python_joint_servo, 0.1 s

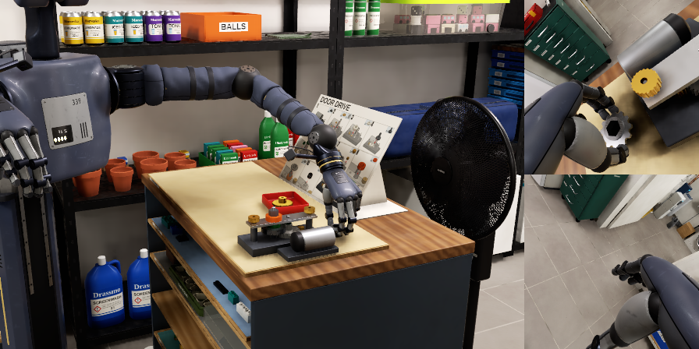R joints 3 114 15 121 97 -62 39, 454 -353 306, 0 0 -100, 100 0 0, 96, tips 15 -12 123, 21 106 124, 4 106 125, -13 107 122, -28 104 102. L joints 90 58 -112 76 110 -34 -23, 627 368 36, 1 1 -100, -86 50 0, 43, tips 15 -19 124, 24 -77 125, 6 -77 125, -10 -40 63, -21 -39 56. Torso joints 663. Base. Camera 1283 -883 590, -55 78 -29, 82 58 0
right.servo_j([0.049, 1.982, 0.253, 2.108, 1.688, -1.078, 0.681])
right.gripper.move(0.096)
right.move_thumb(0.015, -0.012, 0.123)
right.move_index(0.021, 0.106, 0.124)
right.move_middle(0.004, 0.106, 0.125)
right.move_ring(-0.013, 0.107, 0.122)
right.move_little(-0.028, 0.104, 0.102)
left.servo_j([1.579, 1.020, -1.949, 1.328, 1.917, -0.592, -0.405])
left.gripper.move(0.043)
left.move_thumb(0.015, -0.019, 0.124)
left.move_index(0.024, -0.077, 0.125)
left.move_middle(0.006, -0.077, 0.125)
left.move_ring(-0.010, -0.040, 0.063)
left.move_little(-0.021, -0.039, 0.056)
torso.move(0.663)
base.move(0.000, 0.000, 0.000)

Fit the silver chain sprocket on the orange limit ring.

left.gripper.move(0.028)
left.move_thumb(0.016, -0.030, 0.122)
left.move_index(0.023, -0.068, 0.124)
left.move_middle(0.006, -0.070, 0.123)
left.move_ring(-0.010, -0.040, 0.060)
left.move_little(-0.021, -0.039, 0.055)
